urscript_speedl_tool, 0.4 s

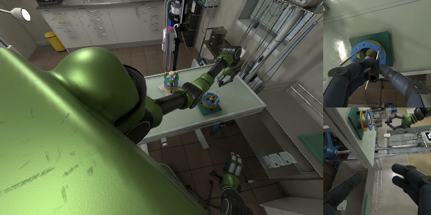R 339 615 103, 46 17 87, 8 -99 15, 49, tips 0 -34 145, 12 33 146, -12 33 146. L 426 595 592, -10 100 0, 100 10 -1, 4, tips 0 11 145, 12 -10 146, -12 -10 146. Base. Head 52 57. Camera 812, 0 84 55, 100 0 0

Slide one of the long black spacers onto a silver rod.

speedl(in_tool([0.000, 0.000, 0.000, 0.00, 0.00, 0.00]), a=5) # right
rq_move(155) # right
set_thumb([0.000, 0.000, 0.000]) # right
set_index([0.000, 0.000, 0.000]) # right
set_middle([0.000, 0.000, 0.000]) # right
speedl(in_tool([-0.003, 0.000, 0.019, -0.03, 0.00, 0.01]), a=5) # left
rq_move(255) # left
set_thumb([0.000, 0.000, 0.000]) # left
set_index([0.000, 0.000, 0.000]) # left
set_middle([0.000, 0.000, 0.000]) # left
set_base([0.000, 0.000, 0.000])
set_head([0.00, 0.00])
